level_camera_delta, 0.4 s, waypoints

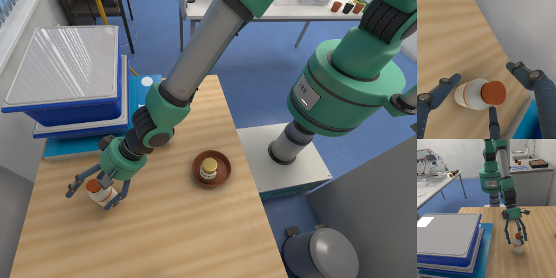R -281 583 170, -63 70 -33, -62 -71 -32, 104. Camera 690, 8 84 54, 100 -10 0

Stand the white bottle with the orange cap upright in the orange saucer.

R500500500500499500456
